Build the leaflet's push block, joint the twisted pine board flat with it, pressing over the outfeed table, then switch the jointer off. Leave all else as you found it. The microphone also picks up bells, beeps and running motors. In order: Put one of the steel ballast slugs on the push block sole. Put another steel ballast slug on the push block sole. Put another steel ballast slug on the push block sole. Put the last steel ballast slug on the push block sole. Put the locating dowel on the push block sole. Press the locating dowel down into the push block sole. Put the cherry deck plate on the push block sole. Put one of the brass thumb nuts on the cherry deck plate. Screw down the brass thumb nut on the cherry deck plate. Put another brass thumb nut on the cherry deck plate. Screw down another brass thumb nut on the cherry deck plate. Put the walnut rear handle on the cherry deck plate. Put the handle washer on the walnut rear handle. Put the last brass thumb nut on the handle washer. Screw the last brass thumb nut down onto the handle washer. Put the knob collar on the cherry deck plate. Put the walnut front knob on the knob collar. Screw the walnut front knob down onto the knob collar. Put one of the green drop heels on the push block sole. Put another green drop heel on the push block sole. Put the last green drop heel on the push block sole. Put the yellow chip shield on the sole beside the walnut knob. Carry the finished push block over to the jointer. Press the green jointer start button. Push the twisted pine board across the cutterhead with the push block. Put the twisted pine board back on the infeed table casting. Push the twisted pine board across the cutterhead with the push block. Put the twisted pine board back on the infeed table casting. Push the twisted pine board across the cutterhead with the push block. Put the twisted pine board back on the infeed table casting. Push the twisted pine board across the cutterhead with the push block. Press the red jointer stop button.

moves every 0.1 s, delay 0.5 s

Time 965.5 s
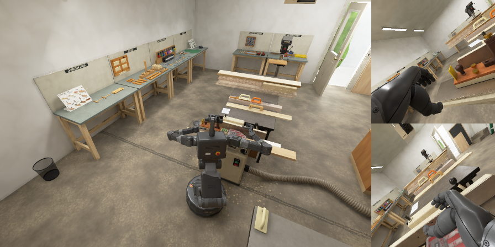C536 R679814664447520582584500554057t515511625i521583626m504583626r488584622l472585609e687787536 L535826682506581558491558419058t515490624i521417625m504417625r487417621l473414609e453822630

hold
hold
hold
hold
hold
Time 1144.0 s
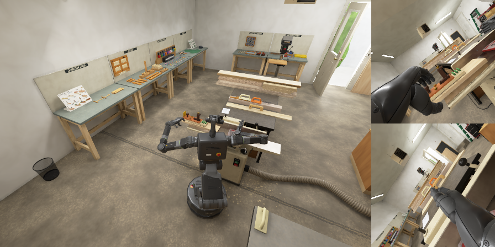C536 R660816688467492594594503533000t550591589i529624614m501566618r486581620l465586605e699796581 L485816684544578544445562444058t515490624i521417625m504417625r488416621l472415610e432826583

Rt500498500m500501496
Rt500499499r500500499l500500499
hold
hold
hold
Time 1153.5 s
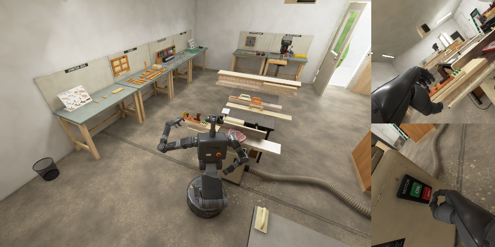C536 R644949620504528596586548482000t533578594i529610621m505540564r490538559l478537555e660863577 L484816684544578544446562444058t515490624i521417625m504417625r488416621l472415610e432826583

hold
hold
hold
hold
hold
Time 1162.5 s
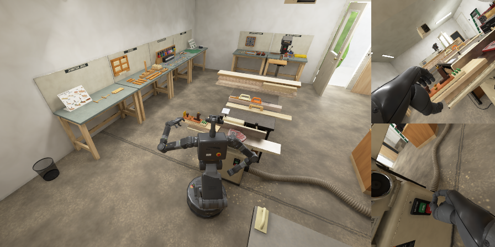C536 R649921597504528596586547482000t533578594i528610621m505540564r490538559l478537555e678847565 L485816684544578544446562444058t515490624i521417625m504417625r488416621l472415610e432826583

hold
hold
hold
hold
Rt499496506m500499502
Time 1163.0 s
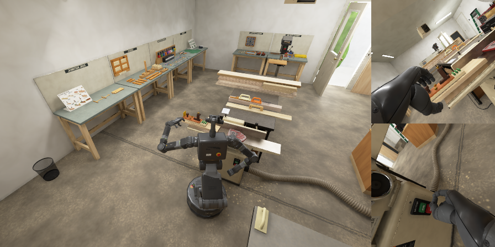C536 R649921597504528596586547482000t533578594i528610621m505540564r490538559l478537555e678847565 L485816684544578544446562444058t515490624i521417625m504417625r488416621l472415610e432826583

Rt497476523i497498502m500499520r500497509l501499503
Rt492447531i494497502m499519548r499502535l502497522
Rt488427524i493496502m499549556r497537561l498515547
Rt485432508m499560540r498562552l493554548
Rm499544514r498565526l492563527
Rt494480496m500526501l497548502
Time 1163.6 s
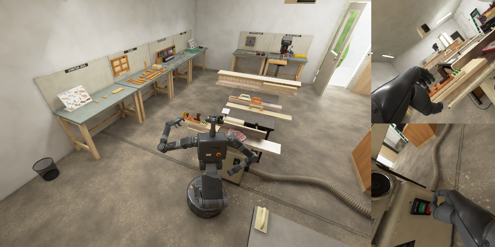C536 R649921597504528596586547482000t533576597i528610621m505540566r490538559l478537555e678847565 L485816684544578544446562444058t515490624i521417625m504417625r488416621l472415610e432826583

Rr500517498l500520494
Rl501508496
Rl500506497
hold
hold
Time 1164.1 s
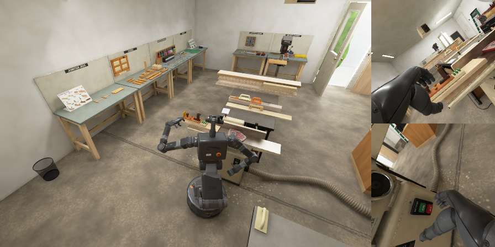C536 R649921597504528596586547482091t517494625i521606624m504594627r488590624l473580610e678847565 L485816684544578544446562444058t515490624i521417625m504417625r488416621l472415610e432826583

hold
hold
hold
hold
hold
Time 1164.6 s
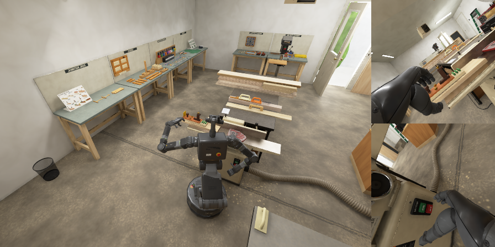C536 R649921597504528596586547482096t515488623i521606624m504606626r488607622l472604602e678847565 L485816684544578544446562444058t515490624i521417625m504417625r488416621l472415610e432826583

hold
hold
hold
hold
hold
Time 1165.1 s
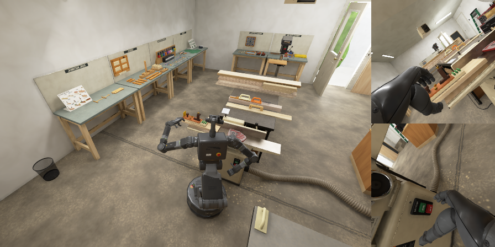C536 R649921597504528596586547482096t515488623i521606624m504606626r488607622l472604602e678847565 L485816684544578544446562444058t515490624i521417625m504417625r488416621l472415610e432826583

done
